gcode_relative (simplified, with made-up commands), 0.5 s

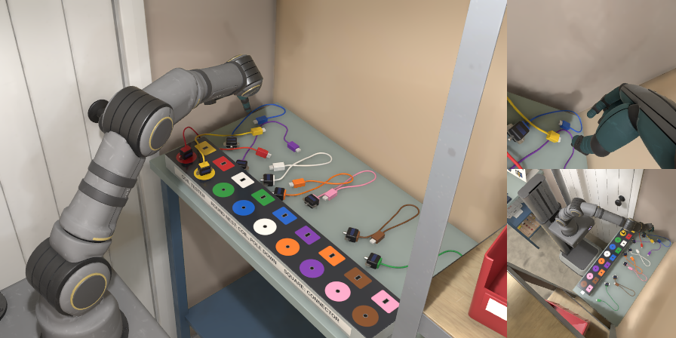R 607 250 989, 27 9 -96, 55 80 23, 20, tips 13 17 104, 12 62 105, 6 36 63. Base. Camera -155 -722 1838, 48 59 -65, 78 -62 1

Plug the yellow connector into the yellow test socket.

G91 G1 X24.3 Y11.4 Z-51.8 A-13.3 B-8.4 C10.9 S20.6
